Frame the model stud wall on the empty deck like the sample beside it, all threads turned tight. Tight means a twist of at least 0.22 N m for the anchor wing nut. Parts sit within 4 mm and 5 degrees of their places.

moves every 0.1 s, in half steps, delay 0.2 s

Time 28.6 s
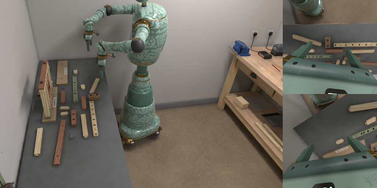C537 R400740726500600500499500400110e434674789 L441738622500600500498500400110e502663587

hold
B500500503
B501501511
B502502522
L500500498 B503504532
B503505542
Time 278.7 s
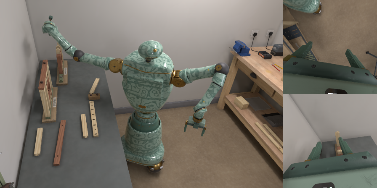C537 R326700707473550582595499531056e391724655 L609800535500600500596500471110e637685564

B532520512
B531519512
B530518512
B529517511
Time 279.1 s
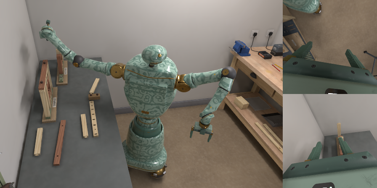C537 R328700683470550581594499535056e395724633 L617800522500600500597501474110e644685552

B527516510
B524515509
B522513508
B519511507
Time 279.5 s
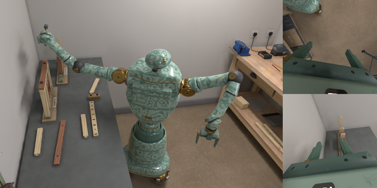C537 R330700661467550580592499538056e399724615 L625800511500600500597501478110e651685542

B515509506
B512507505
B509505503
B505503502
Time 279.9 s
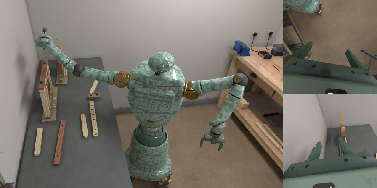C537 R332700647466550580592499540056e402724602 L630800504500600500598501480110e655685535

hold
B502501501
B505502502
B509503503
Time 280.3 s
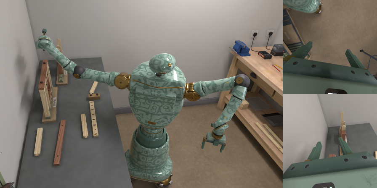C537 R333700643465550579591499541056e403724599 L632800502500600500598501481110e657685533

B513505504
B516506505
B519507507
B522508508
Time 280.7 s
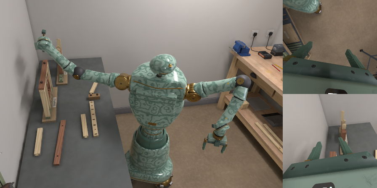C537 R333701638465550579591499541056e403724594 L633800499500600500598500481110e658685530

B524510509
B526511509
B529511510
B531511510
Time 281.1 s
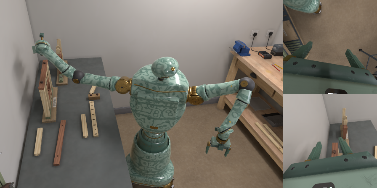C537 R334701624463550578590499544056e405724581 L637800491500600500599500484110e661685523

B531512511
B532513512
B533513512
B534513512
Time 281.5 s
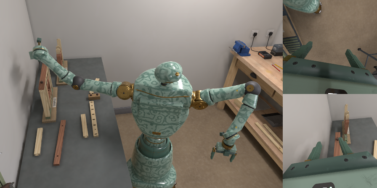C537 R335701603460550577589499546056e408724563 L643800480500600500599500487110e666685513

B533513512
B533513511
B532512511
B531512511
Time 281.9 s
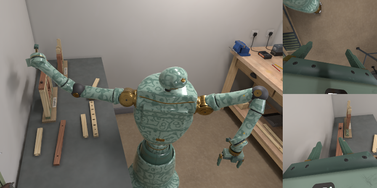C537 R338701580457550575587499550056e413724543 L650800469500600500600500490110e672685503

B529511511
B528511510
B526510509
B523509508
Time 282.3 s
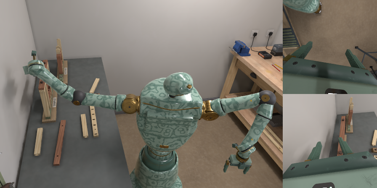C537 R342700559455550574585499552056e417724524 L657800458500600500600501494110e678685493

B520508507
B518507506
B515505505
B511504504
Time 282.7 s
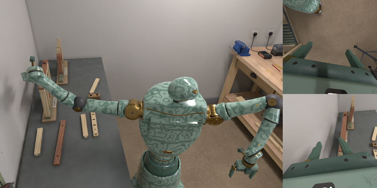C537 R345700543453550573584499555056e421724510 L662800450499600500600501496110e682685485

B508503503
B505502502
hold
hold
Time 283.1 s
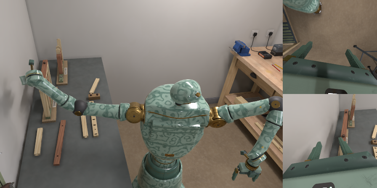C537 R346700535452550572583499556056e423724503 L665800446499600500600501497110e684685482

hold
R498514487
R498532469
R495558450496500497500
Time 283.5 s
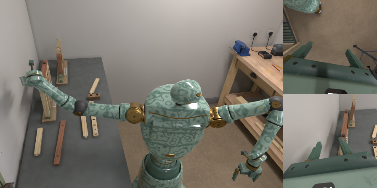C537 R347700535452550572583499556056e423724502 L665800446500600500600500498110e685685481

R493580436493502493500
R493590428490508490500
R494590430486512487500
R498580443486514487500
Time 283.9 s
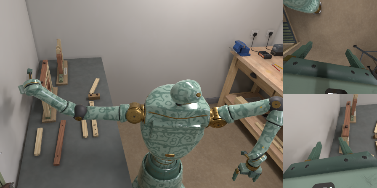C537 R346712525454553571583499555056e423731499 L665800446500600500600500498110e685685481

R502570454488514490500
R504564458487514492500e499468506
R507562461489514494500e500462510 Le498500498
R512562466489514496500e501462508 Le498500500
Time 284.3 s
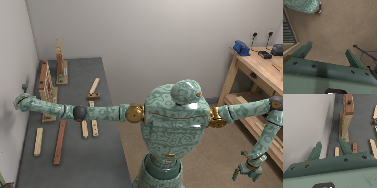C537 R345730511465562570588496547056e423729497 L665800446500600500600500498110e685685481

R512564466489514496500e503460496
R520574459488514498500e502478488
R527586452490516500500e499500484
R527596450492516501500e500506478
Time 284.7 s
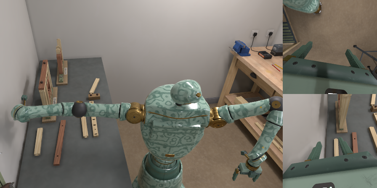C537 R347744503475568569592496538056e424721498 L665800446500600500600500498110e685685481

R527596450493516503500e503500470
R527590450495512503500
R523582451498506502500
R516568454
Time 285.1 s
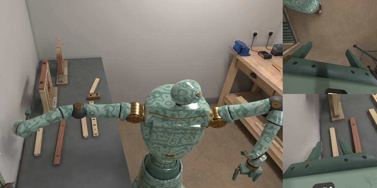C537 R353764493482570569596499527056e424722493 L665800446500600500600500498110e685685481

R509554461498500500500
R505536474
R505520485
R503510492
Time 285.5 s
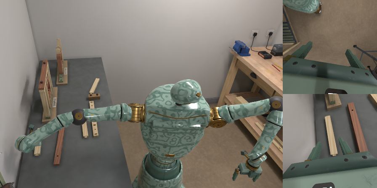C537 R356779484484570569597500523056e426724482 L665800446500600500600500498110e685685481

R501506496
R498504498
R500502498
hold
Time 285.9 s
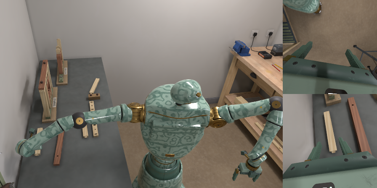C537 R357782482484571569597500523056e427726479 L665800446500600500600500498110e685685481

hold
hold
hold
hold
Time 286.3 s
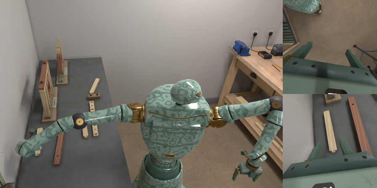C537 R357782481484571569597500523056e427726478 L665800446500600500600500498110e685685481

hold
Re503492492
R505496495
R518490481
R531486475498496500500
R537480476496492501500e485470560
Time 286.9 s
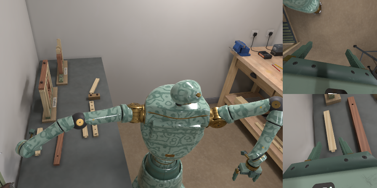C537 R358782480483571569597500524056e427725477 L665800446500600500600500498110e684685481

R541478477494488501500e482488574
R529490487494488501500e483522570
R513514508496490499500e485586569
R494532521e496614546
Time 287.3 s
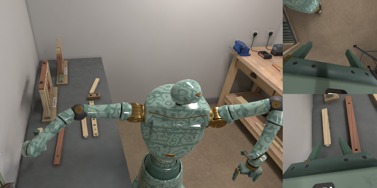C537 R366778474478573565595501530056e425719488 L665800446500600500600500498110e685685481

R482536523502504500500
R478532520504508501500
R478530518504508501500
R476532520504510501500
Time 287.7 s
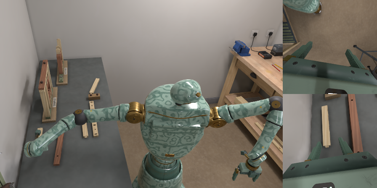C537 R364784477478574564595501532056e424737497 L665800446500600500600500498110e685685481

R474534520504510499500
R474534518504510499500
R484530511504506499500
R495528505
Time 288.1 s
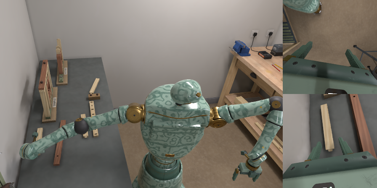C537 R359791480483572567597500525056e426745488 L665800446500600500600500498110e685685481

R499522506502500500500
R499516504
R500508502
hold
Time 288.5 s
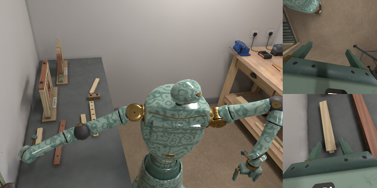C537 R357796481484571568597500523056e429746478 L665800446500600500600500498110e685685481

hold
R500500502500500500460
R500500500500500500460
R500500500500500500460
R500500500500500500490
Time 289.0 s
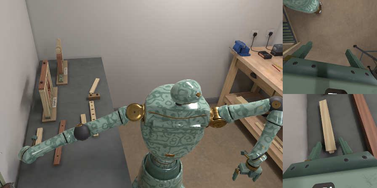C537 R357797481484571569597500523055e430746477 L665800446500600500600500498110e685685481

R500500502500500500490
R500500502500500500490
hold
hold
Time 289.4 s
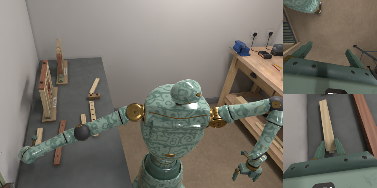C537 R357797481484571568597500523031e430746476 L665800446499600500600501498110e685685481

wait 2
R500492500
R500482500
R502466502500502500500
R504452503498506500500
R513436508488520498500
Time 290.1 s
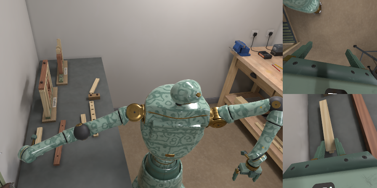C537 R357794481484571568597500523031e429745478 L665800446500600500600500498110e685685481

R523428510480534496500
R522444512482532499500
R519470509488522500500
R515480509492516501500
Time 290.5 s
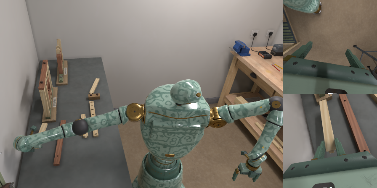C537 R360781482496578562600500506031e427740481 L665800446500600500600500498110e685685481

R515482507492516499500
R511480506492516501500
R511480506491514503500e488478530
R516478511489520502500e484460556
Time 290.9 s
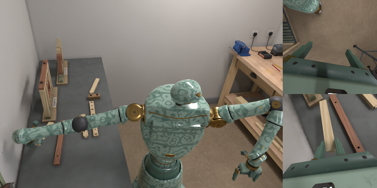C537 R363777484504582557600500493031e426738484 L665800446500600500600500498110e685685481

R523474516486528501500e484444568
R528472515482534501500e493432570
R532466514479538504500
R536464517474546508500
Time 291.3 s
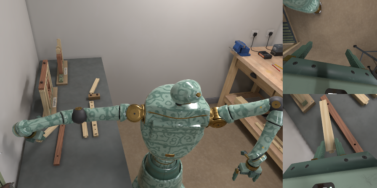C537 R367772486511587548597501476031e424731494 L665800446500600500600500498110e685685481

R536462523474550511500
R532462524473552513500
R528466523475552516500
R526466523478552518500
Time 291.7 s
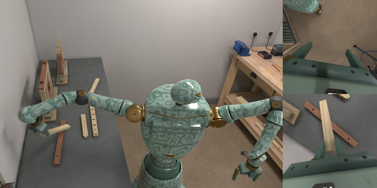C537 R374764489516595527584501445031e426711511 L665800446500600500600500498110e685685481

R524466525480550519500
R520464526482550521500
R517464528485550524500e552466572
R515464531487550524500e550486574
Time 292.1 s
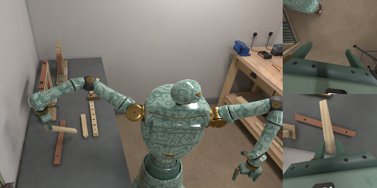C537 R379756494509599506557500418031e434698528 L665800446500600500600500498110e684685481

R512464533489550526500e543506575
R512464535493550527500e540516570
R510464536495550528500e536520559
R509464538497550526500e532522548
